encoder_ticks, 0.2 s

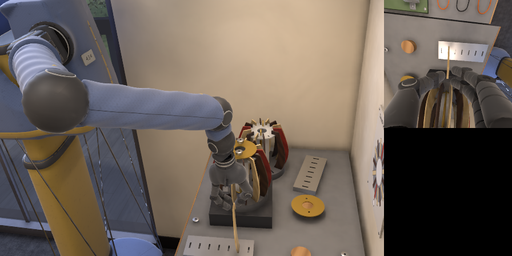R joints 108 58 -130 114 -54 2 -35, 673 -358 228, 6 18 -98, -100 4 -5, 12, tips 0 -18 176, 15 17 178, -15 17 178. Torso joints 889. Base. Camera 779 -1312 1071, -18 84 -51, 98 16 -10
3277,2707,572,3345,1433,2073,1645,12,0,-18,176,15,17,178,-15,17,178,889,0,0,2048

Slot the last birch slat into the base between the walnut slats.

3215,2760,632,3324,1467,2108,1580,12,0,-17,176,15,17,178,-15,17,178,890,0,0,2048
